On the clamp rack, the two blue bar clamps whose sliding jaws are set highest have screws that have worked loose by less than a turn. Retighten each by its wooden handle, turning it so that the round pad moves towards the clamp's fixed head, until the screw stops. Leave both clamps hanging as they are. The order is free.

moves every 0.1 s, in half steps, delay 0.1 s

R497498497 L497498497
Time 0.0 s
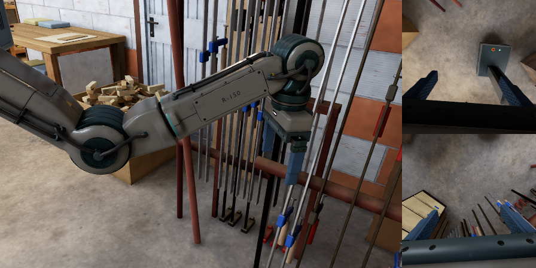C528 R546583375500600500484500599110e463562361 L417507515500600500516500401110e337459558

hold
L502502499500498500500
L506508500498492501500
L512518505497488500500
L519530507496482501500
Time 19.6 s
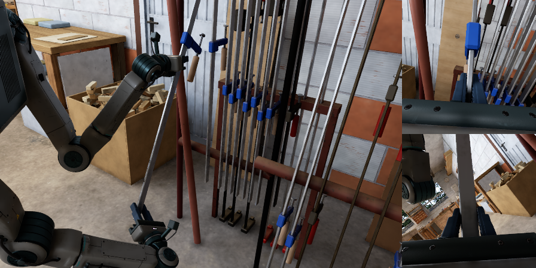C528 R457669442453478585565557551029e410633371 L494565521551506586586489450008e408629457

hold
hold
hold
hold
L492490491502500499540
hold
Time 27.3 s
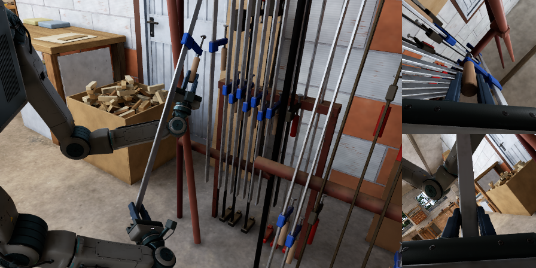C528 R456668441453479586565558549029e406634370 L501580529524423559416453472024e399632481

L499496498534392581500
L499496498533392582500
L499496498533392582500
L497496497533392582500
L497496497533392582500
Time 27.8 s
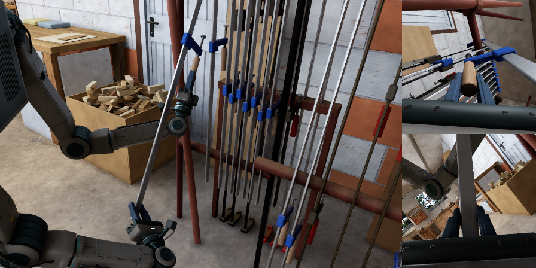C528 R456668441453479586565558549029e406634370 L501580529524423558497439421024e399632481

L497496497533392582500
L497494497533392582500
L497494497533392582500
L499494496533392582500
L499494496533392582500
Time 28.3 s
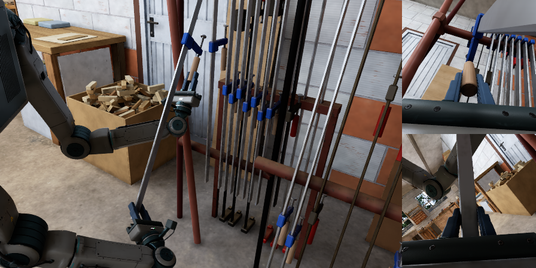C528 R456668441453479586565558549029e406634370 L501580530524423558581483444024e399632481

L499494496533392582500
L499494496532392581500
L499494496532392581500
L499494496533394579500
L499496496528406570500
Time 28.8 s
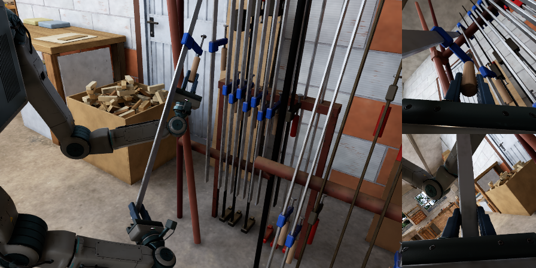C528 R456668441454479586565558549029e406634370 L501580530524423558588543521024e399632481

L499496496522422557500
L500496497518442543500
L500496497513456531500
L500496497511466525500
L500496497508470522500
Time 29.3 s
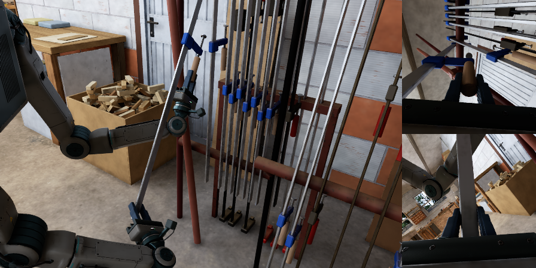C528 R456668441454479586565558549029e406634370 L501580530524423558540563567024e399632481

L500496497506476516500
L500496497505482512500
hold
hold
R499498498500500500500 L497496497500500500500
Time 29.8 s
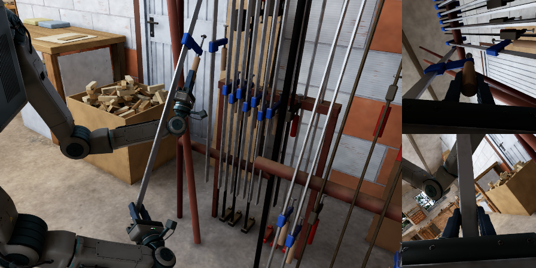C528 R456668441454479586565558549029e406634370 L501580530524423559521563575024e399632481

hold
hold
hold
hold
L499494496504490507500
L500494494506480513500
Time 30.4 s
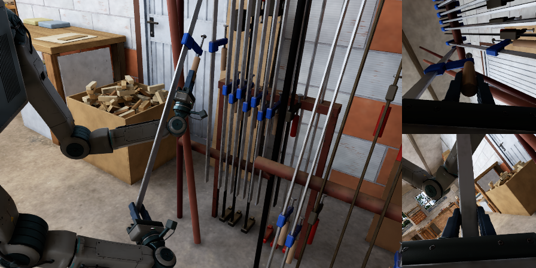C528 R456668441454479586565558549029e406634370 L501580530524423558521563575024e399632481

L500494494507478515500
hold
hold
hold
hold
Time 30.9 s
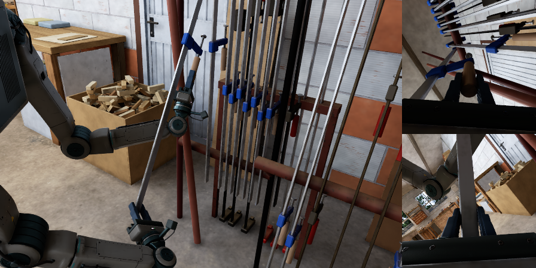C528 R456668441453479586565558550029e407634370 L501580530524423559510562578024e399632481

L499494496501498502526
hold
hold
hold
hold
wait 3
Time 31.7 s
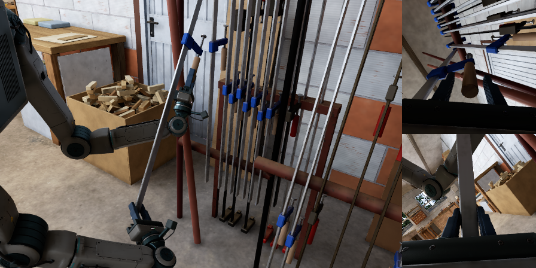C528 R456668441454479586565558549029e406634370 L501580529524422558509562578050e400632481

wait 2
L495502494
L491514484
L486524478499502498500
L477530475496506495500
L467524486491514489500
L459512504485526482500
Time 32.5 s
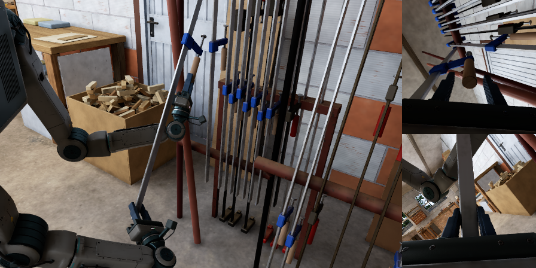C528 R456668441454479586565558549029e406634370 L499584526524423559511563577050e397633479

L450496521478536474500
L443484532472546466500
R500498497 L441474532465550462500
R502498499 L444470527461554460500
L449468517458554460500
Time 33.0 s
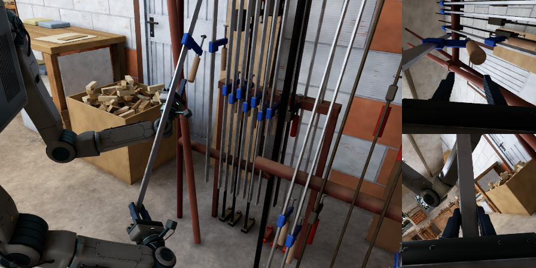C528 R456668441454479586565558549029e406634370 L488583532527430566546570555050e387636480

R502498499 L454468505454552461500
R502498499 L458466494452550462500
R500500500 L462466483451548463500
R500500500 L467462473449548465500
R500500500 L470458465446546464500
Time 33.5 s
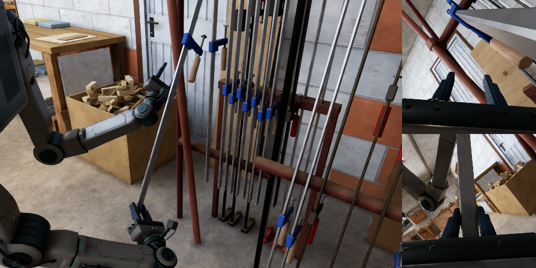C528 R457668441454479586565557549029e408634370 L480577532536446576577563508050e376638480

R502500499 L472452458445544466497
R503500500 L474444454445540466500
L481440453445538466500
R501500502 L488440455446534467500
L499444459446534467500
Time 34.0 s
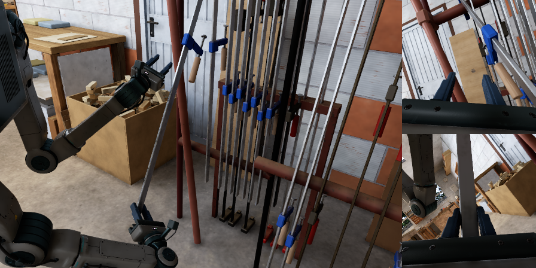C528 R457669442453479586565557550029e409633371 L475566524550468581585534461047e376638468

L510450463447534469500
R502498499 L520454465447534469500
L528460465449536467500
L537464463447536469500
L548470464446536470500
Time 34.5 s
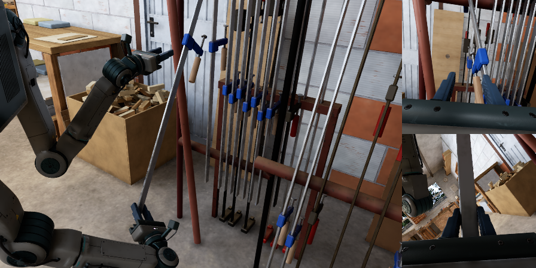C528 R458669442453479586565557550029e410633371 L478557516564486575575494435047e388636458

L552482475452524478500
L547502494469506492500
L540518513487490506500
L529526525497480515500
L523530530504474520500
